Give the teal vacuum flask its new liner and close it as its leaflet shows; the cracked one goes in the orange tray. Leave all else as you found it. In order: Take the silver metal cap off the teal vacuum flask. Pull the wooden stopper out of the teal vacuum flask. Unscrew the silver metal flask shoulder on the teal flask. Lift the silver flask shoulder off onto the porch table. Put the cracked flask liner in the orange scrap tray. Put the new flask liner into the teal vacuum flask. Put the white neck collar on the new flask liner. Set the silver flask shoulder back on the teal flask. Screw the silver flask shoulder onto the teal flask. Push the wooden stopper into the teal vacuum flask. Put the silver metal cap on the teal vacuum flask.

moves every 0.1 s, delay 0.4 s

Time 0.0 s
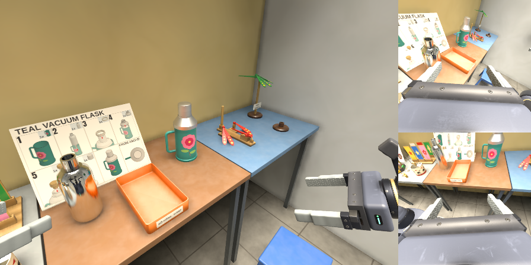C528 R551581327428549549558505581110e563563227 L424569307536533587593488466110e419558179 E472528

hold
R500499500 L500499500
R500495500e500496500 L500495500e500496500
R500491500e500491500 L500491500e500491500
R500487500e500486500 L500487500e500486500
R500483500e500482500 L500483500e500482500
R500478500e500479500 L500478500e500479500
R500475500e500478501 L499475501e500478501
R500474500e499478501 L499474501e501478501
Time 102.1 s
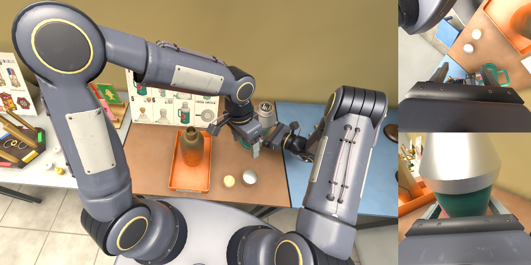C558 R556677366427527563566500575103e580586316 L532639318528594481445532577076e451543309 E513558

L496556492476456517500
L497552494479461517500
L498541497485472513500
L498530498491483508500
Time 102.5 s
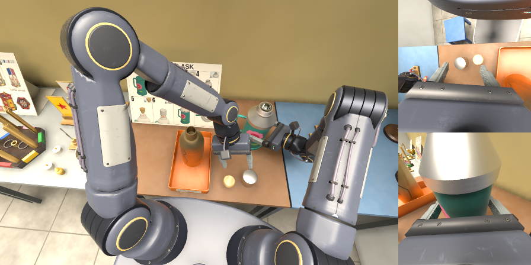C558 R556677366427527563566500575103e580586316 L528660312530590468406534507076e460549317 E513558

L499514499496493503500
L499505499499498501500
hold
hold
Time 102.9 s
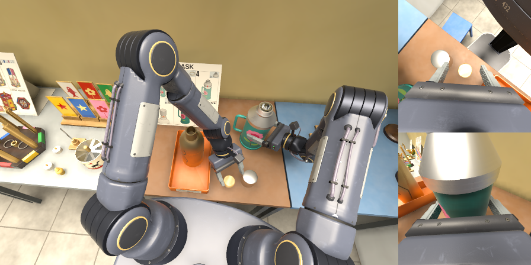C558 R556677366427527563566500575103e580586316 L527684309530585458416503445076e473566330 E513558

hold
hold
hold
L500499499
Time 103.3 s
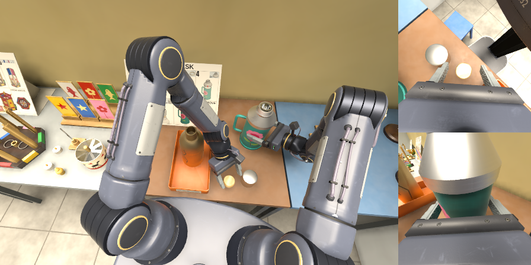C558 R556677366427527563566500575103e580586316 L527687309530585457418500442076e474567331 E513558

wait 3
L500510500500500500495
L501521499
L500522499
L499517499
L499509500
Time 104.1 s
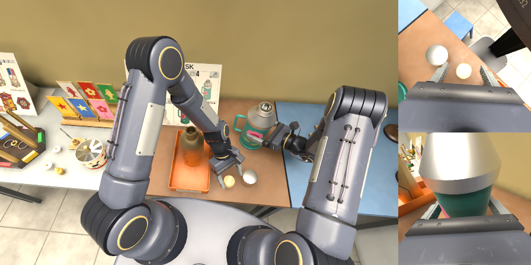C558 R556677366427527563566500575103e580586316 L527687309530585457418500442076e474567331 E513558

hold
hold
L500499499500500500460
L500500499500500500460
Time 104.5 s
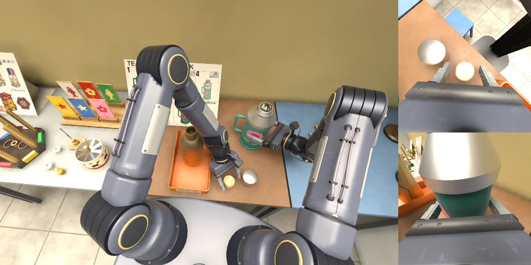C558 R556677366427527563566500575103e580586316 L528696309530585457418500442071e476575335 E513558

L499500499500500500460
L499500499500500500460
L499500499500500500490
L499500499500500500490
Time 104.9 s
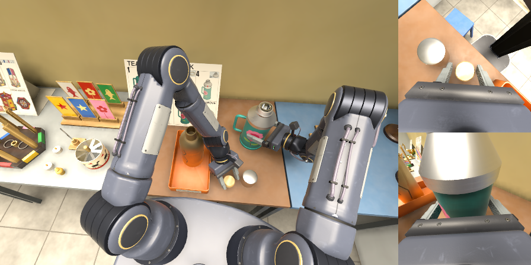C558 R556677366427527563566500575103e580586316 L528695309530585457418500442050e476575335 E513558

L499500499500500500490
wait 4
L500486499500498500500
L500470500500496500500
L502453502501492500500
L503444504500488500500
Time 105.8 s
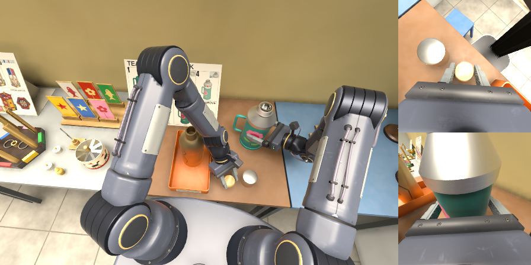C558 R556677366427527563566500576103e580586316 L528696309530585457418500442045e476575335 E513558

L504439506500486500500
L506439510500485500500
L510439514500484500500
L512439519499483500500
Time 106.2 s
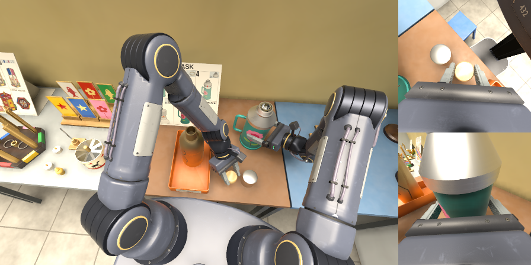C558 R556677366427527563566500576103e580586316 L528681310534585460424500435045e472565329 E513558

L515443525499482500500
L519446532500481500500
L522454538500481500500
L526460544500481499500
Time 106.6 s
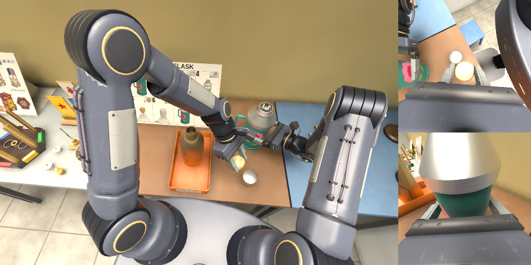C558 R556677366427527563566500576103e580586316 L532652316543585470443500418045e461543308 E513558

L529470549501482499500
L530478552501483500500
L531487554500484500500
L530495552500486500500
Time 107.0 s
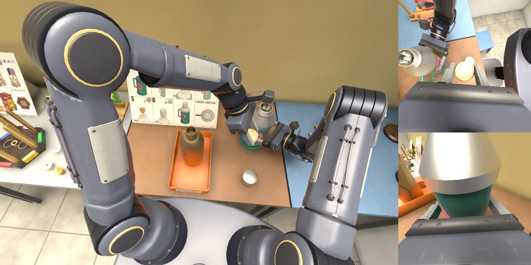C558 R556677366427527563566500576103e580586316 L540633330549585481465499406045e460539301 E513558

L525502544501488499500
L518507532501490499500
L510512517501493499500
L503515507
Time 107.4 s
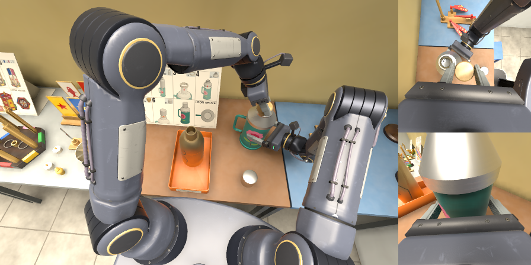C558 R556677366427527563566500576103e580586316 L555625355552585494491499400045e474545306 E513558

L499511501
hold
hold
hold
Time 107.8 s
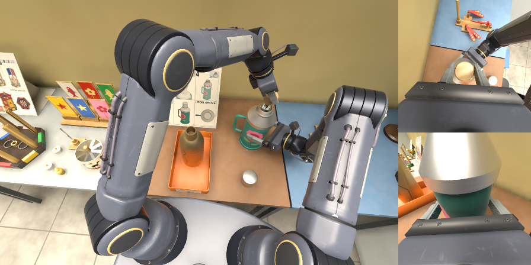C558 R556677366427527563566500576103e580586316 L560630364553585500501500400045e480550310 E513558

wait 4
L498506498
L498512498
L499515499
L499513499
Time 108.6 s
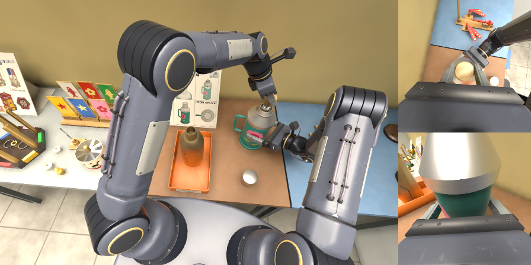C558 R556677366427527563566500576103e580586316 L560631364553585501501500400045e480550311 E513558

L499512499
L499510499
hold
hold
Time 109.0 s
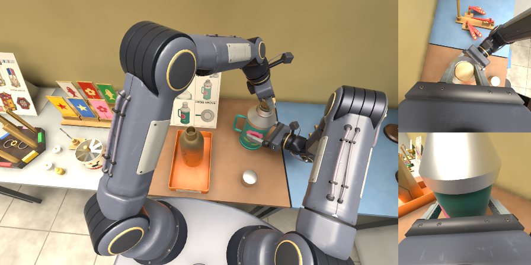C558 R556677366427527563566500576103e580586316 L560635364553585500501500400045e481551312 E513558

hold
L499502499500500500514
hold
hold
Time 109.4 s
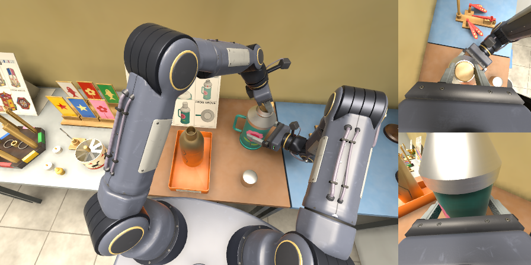C558 R556677366427527563566500576103e580586316 L560639364553585501501500400045e481552313 E513558

hold
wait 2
L499496499500500500514
L499483499
L499469497500501500513
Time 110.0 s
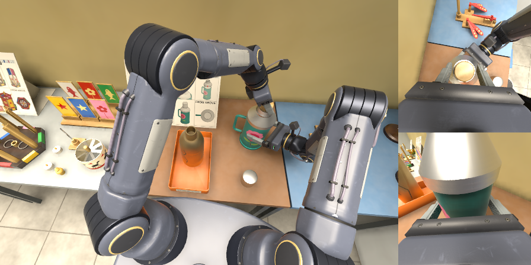C558 R556677366427527563566500576103e580586316 L560640364553585501501500400059e482553313 E513558

L497464490500504500500
L495469480500507500504
L492478464500510499500
L489487447500512499500
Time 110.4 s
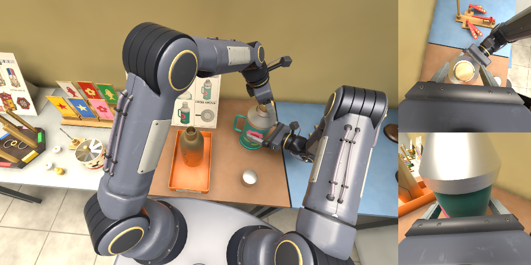C558 R556677366427527563566500576103e580586316 L560636364553585501501500400080e481552312 E513558

L486501437500513500500
L485514436500514500500
L486530443499515499500
L488542450499516499500
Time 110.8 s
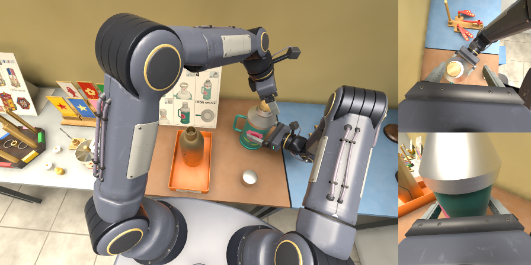C558 R556677366427527563566500576103e580586316 L558624353553585495489500401090e476546306 E513558

L489554459499516500500e505513524
L492559468499515500500
L494564477499514499500
L495565483500513499500
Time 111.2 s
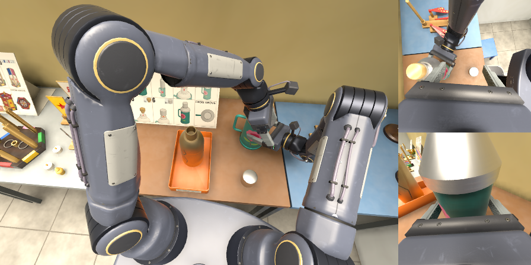C558 R556677366427527563566500576103e580586316 L552636325551584482466500406090e468541301 E513558

L496562489500512499500
L497558493500511499500
L498544496500508500500
L498531497500504500500
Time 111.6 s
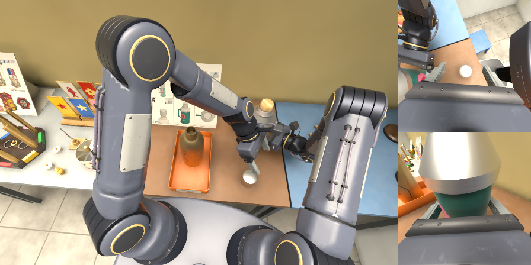C558 R556677366427527563566500576103e580586316 L549659315547584472449500414090e472548313 E513558

L499514499
L499504500500500500500
hold
hold
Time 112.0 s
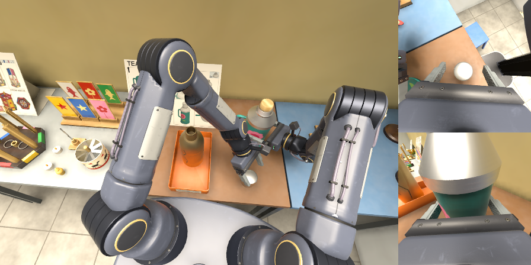C558 R556677366427527563566500576103e580586316 L548683312543583465437500422090e481568329 E513558

hold
hold
L499499500
hold
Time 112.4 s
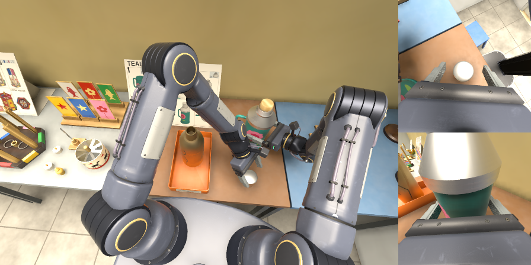C558 R556677366427527563566500576103e580586316 L548684313543583465437500422090e481569329 E513558

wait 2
L500510500500500500497
L500522500500500500494
L500528499
L500526499
L499521500
L499515500
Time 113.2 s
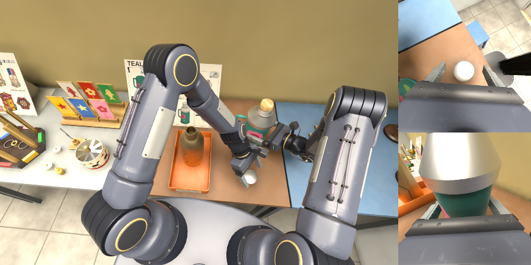C558 R556677366427527563565500576103e580586316 L549688313543583465437500422090e482573332 E513558

L499507499
L499502499
hold
L500499500500500500460
